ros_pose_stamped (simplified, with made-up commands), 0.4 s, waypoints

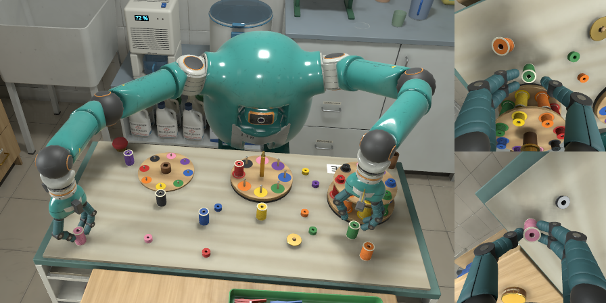R 617 -499 49, 0 0 -100, -80 60 0, 18, tips 0 -17 144, 12 18 146, -12 17 146. L 611 188 76, 0 -1 -100, -46 -89 0, 34, tips 0 26 145, 12 -26 146, -12 -25 146. Base. Camera 1326 -158 920, -76 3 -65, 3 100 1
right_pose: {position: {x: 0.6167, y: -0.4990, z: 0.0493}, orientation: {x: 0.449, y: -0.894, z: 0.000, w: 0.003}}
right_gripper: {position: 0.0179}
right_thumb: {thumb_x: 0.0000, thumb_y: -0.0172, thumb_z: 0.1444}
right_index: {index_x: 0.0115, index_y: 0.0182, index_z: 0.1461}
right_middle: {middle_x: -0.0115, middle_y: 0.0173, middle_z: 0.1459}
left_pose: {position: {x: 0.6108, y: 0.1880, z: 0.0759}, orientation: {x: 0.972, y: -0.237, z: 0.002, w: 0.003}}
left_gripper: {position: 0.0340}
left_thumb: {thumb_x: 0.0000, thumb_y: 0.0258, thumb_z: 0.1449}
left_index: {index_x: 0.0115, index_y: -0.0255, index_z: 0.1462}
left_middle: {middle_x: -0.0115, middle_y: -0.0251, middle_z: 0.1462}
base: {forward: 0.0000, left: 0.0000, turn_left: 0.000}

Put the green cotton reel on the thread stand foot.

right_pose: {position: {x: 0.5968, y: -0.4631, z: 0.0665}, orientation: {x: 0.478, y: -0.878, z: 0.001, w: 0.002}}
right_gripper: {position: 0.0032}
right_thumb: {thumb_x: 0.0000, thumb_y: -0.0081, thumb_z: 0.1414}
right_index: {index_x: 0.0115, index_y: 0.0093, index_z: 0.1432}
right_middle: {middle_x: -0.0115, middle_y: 0.0104, middle_z: 0.1443}
left_pose: {position: {x: 0.6107, y: 0.1879, z: 0.0761}, orientation: {x: 0.972, y: -0.237, z: 0.002, w: 0.003}}
left_index: {index_x: 0.0115, index_y: -0.0256, index_z: 0.1461}
left_middle: {middle_x: -0.0115, middle_y: -0.0252, middle_z: 0.1461}
base: {forward: 0.0000, left: 0.0001, turn_left: 0.000}
